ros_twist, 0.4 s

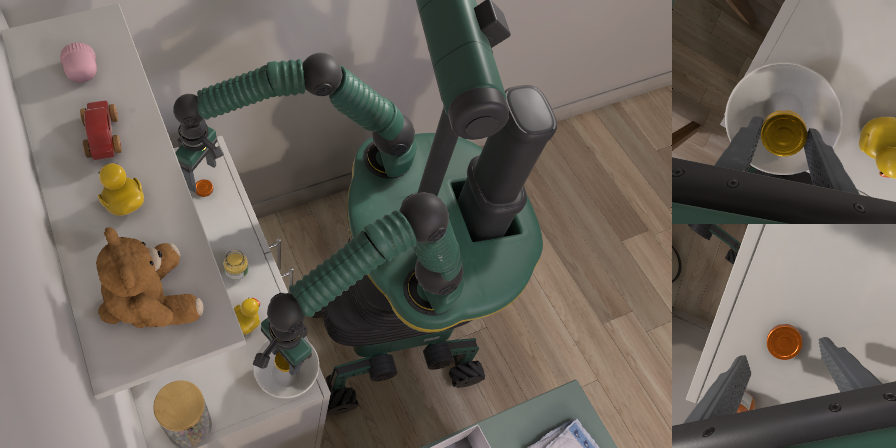R 555 -239 870, 0 0 -100, 67 75 0, 79. L 437 307 910, 0 0 -100, 47 -88 0, 49. Base. Camera 531 794 2361, -17 -48 -86, -97 22 6

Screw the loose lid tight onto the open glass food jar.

right_twist: {linear: {x: 0.003, y: -0.003, z: -0.057}, angular: {x: 0.00, y: 0.00, z: 0.00}}
right_gripper: {position: 0.071}
left_twist: {linear: {x: -0.002, y: 0.003, z: -0.058}, angular: {x: 0.00, y: 0.00, z: 0.00}}
left_gripper: {position: 0.039}
cmd_vel: {linear: {x: 0.000, y: 0.000}, angular: {z: 0.000}}
